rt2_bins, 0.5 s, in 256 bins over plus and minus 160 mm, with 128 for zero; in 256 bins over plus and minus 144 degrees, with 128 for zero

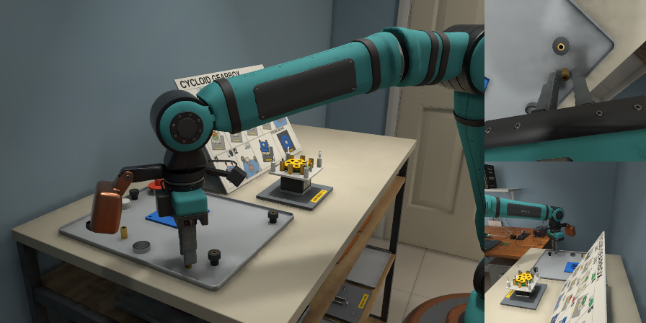R 463 685 33, 0 0 -100, -86 51 0, 22. Base. Camera -6 1088 399, 62 -72 -32, -76 -65 0

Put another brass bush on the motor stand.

0 129 128 137 128 128 128 255 128 128 128
